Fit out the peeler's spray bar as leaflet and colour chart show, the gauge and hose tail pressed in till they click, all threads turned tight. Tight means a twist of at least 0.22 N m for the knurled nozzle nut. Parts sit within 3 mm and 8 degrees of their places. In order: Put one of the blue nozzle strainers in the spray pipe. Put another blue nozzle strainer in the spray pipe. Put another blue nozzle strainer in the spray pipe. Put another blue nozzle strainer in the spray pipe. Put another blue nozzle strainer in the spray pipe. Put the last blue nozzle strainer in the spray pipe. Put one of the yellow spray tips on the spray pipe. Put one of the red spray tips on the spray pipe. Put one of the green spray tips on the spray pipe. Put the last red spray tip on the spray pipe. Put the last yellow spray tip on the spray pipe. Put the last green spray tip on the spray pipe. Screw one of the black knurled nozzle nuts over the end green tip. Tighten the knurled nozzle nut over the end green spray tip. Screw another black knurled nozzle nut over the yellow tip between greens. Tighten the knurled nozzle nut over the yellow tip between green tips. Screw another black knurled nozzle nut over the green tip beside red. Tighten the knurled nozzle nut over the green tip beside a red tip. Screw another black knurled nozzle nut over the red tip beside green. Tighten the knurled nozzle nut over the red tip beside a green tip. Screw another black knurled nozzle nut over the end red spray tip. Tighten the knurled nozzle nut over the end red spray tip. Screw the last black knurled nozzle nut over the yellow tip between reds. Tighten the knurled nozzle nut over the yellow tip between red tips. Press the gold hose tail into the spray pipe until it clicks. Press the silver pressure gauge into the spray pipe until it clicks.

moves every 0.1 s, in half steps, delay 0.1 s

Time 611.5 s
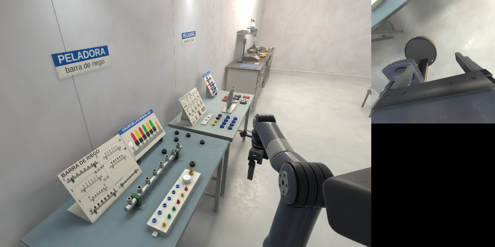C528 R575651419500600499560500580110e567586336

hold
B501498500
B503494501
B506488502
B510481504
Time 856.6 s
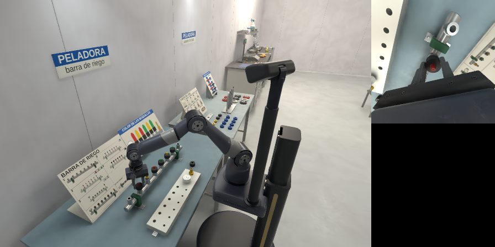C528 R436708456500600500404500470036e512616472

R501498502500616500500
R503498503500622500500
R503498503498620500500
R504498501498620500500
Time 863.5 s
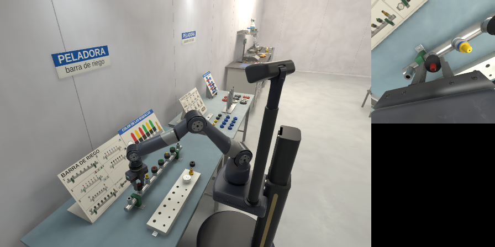C528 R436708456501600501574499567036e512616472

R501498502498622501500
R501498502498616501500
R501498502498600501500
R501498502500580502500
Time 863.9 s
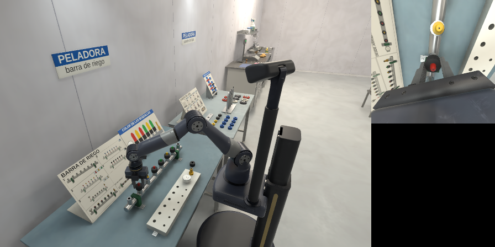C528 R436708456501600500599499487036e512616472

R501498502500558502500
R502498500500540500500
R502498499500522500500
hold
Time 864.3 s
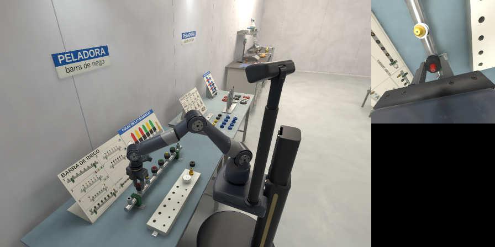C528 R436708456500600500587500451036e512616472

R502498500
hold
R502498500500504502518
hold
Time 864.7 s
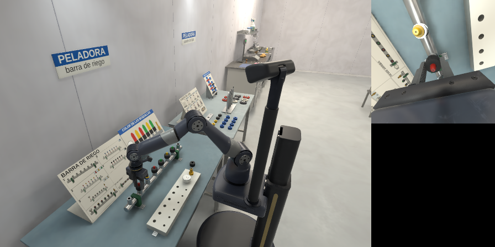C528 R436708456500600500587500450037e512616472

R502498500500502500500
hold
R502496500
R504476501
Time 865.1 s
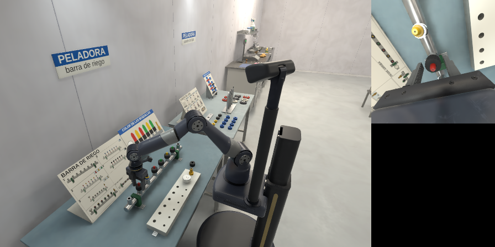C528 R436708456500600500586500449054e512616472

R503452503500498500500
R507434506500494500500
R515434514500486500500
R535454533500468500500
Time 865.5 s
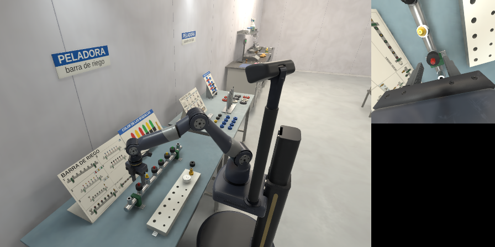C528 R437696457500600500589500454054e516611473

R555482553500448500500
R570498565500432500500
R579506573500422500500
R581508578500420500500
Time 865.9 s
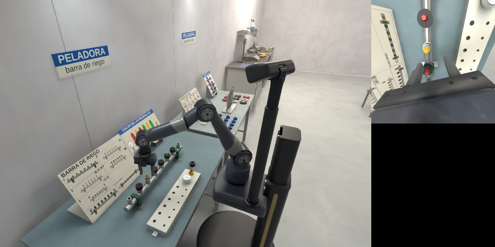C528 R449694468500600500600500492054e524604478

R581508578502418500500
R583508581502416500500
R581508578502418500500
R581508578502418500500
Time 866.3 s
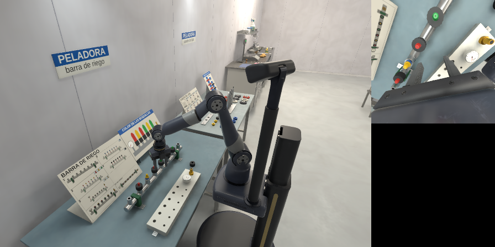C528 R466697485500600500586500551054e538595485

R583508579502418499500
R581510578502418499500
R581510580502416499500
R583508581502416499500
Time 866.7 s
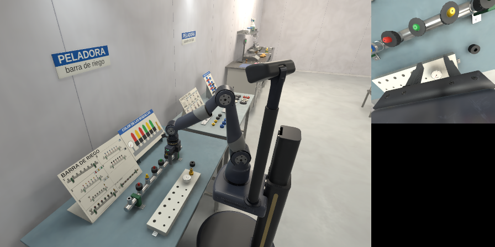C528 R484699501500600500541500591054e550591490

R581508578502418500500
R581514580502418500500
R578520577502420499500
R569540569502428499500
